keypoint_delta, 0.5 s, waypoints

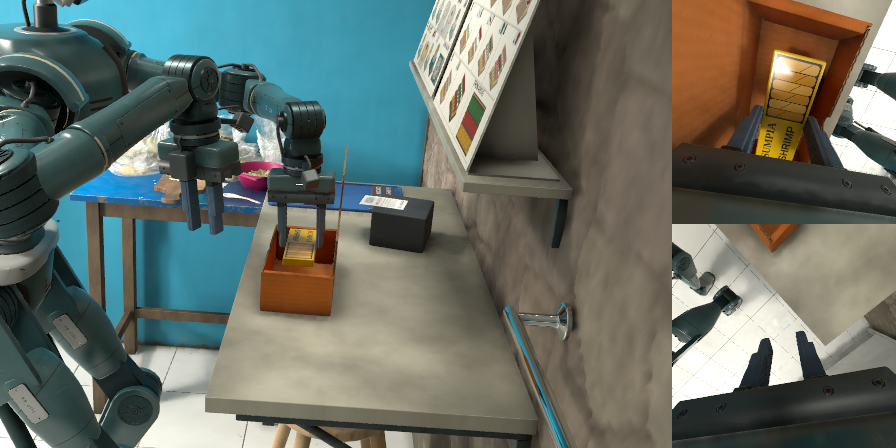R -159 420 1096, 11 99 -1, 86 -10 -51, 30. L -23 516 1298, 5 100 -1, -100 5 4, 51. Base. Camera 603, 2 35 94, 100 -7 0

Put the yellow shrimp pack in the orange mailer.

L502562499505501501496501501 B500500500
